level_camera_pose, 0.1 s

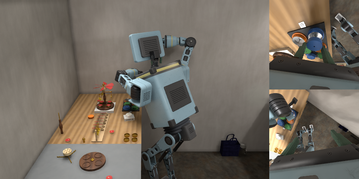R 197 592 2110, 0 100 0, 74 0 68, 110. L -18 895 2054, -19 93 -31, 85 0 -53, 51. Base. Camera 1779, -1 38 93, 100 3 0
R549648778500600500574500568110 L495724764481593469585500447051 B500500500

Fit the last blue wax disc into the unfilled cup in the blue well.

L495724763481593469585500447049
